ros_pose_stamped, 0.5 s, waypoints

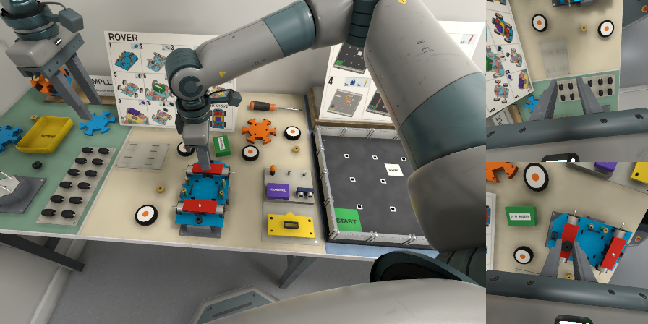R 510 -26 96, 0 0 -100, -98 22 0, 23. L 633 209 236, 0 0 -100, -94 34 0, 41. Base. Camera 127 -20 588, 57 -17 -80, -27 -96 0
right_pose: {position: {x: 0.5095, y: -0.0255, z: 0.0961}, orientation: {x: -0.624, y: 0.782, z: -0.001, w: 0.000}}
right_gripper: {position: 0.0226}
left_pose: {position: {x: 0.6329, y: 0.2093, z: 0.2358}, orientation: {x: -0.573, y: 0.820, z: -0.001, w: 0.002}}
left_gripper: {position: 0.0409}
base: {forward: 0.0000, left: 0.0000, turn_left: 0.000}

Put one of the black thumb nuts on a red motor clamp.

right_pose: {position: {x: 0.5092, y: -0.0257, z: 0.0832}, orientation: {x: -0.624, y: 0.782, z: -0.002, w: 0.001}}
right_gripper: {position: 0.0002}
left_pose: {position: {x: 0.6329, y: 0.2093, z: 0.2360}, orientation: {x: -0.573, y: 0.820, z: 0.000, w: 0.003}}
base: {forward: 0.0000, left: -0.0001, turn_left: 0.000}
